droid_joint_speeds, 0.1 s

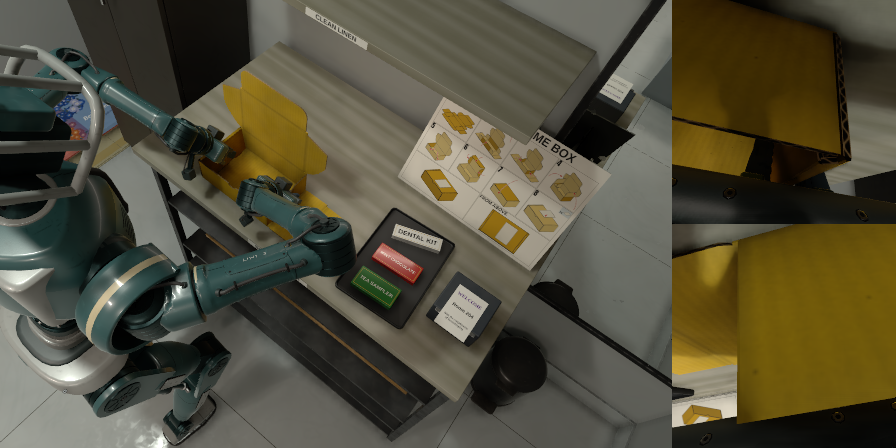R joints 97 32 -125 114 -146 61 -75, 513 -124 30, 67 2 -74, -4 100 0, 3. L joints 73 34 -94 113 -145 80 -91, 497 96 33, 59 1 -81, -4 100 -2, 19. Torso joints 396. Base. Camera -31 -596 1095, 45 27 -85, 64 -76 9

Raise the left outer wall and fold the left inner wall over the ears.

[0.00, 0.00, 0.00, 0.00, 0.00, 0.00, 0.00, 1.00, 0.02, -0.01, 0.01, -0.01, 0.04, 0.02, -0.02, 0.88, -0.001, 0.000, 0.000, 0.00]
